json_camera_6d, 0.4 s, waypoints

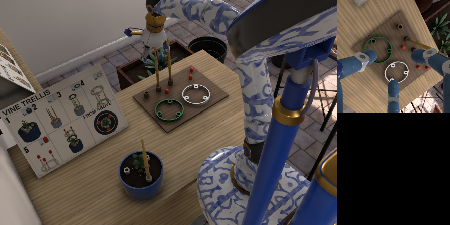R -67 -218 1248, -13 49 86, 47 -73 49, 56, tips 0 -36 147, 31 18 147, -31 18 147. Base. Camera 1101, -5 -67 -74
{"arm": {"position": [-0.067, -0.218, 1.248], "rotation": [-0.874, -0.466, 0.139, 0.470, -0.734, 0.490], "gripper": 0.056, "thumb": [0.000, -0.036, 0.147], "index": [0.031, 0.018, 0.147], "middle": [-0.031, 0.018, 0.147]}, "base": [0.000, 0.000, 0.000]}

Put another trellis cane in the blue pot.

{"arm": {"position": [-0.063, -0.301, 1.355], "rotation": [-0.867, -0.487, 0.111, 0.482, -0.757, 0.441], "gripper": 0.056, "thumb": [0.000, -0.036, 0.146], "index": [0.030, 0.018, 0.146], "middle": [-0.031, 0.018, 0.147]}, "base": [0.000, 0.000, 0.000]}
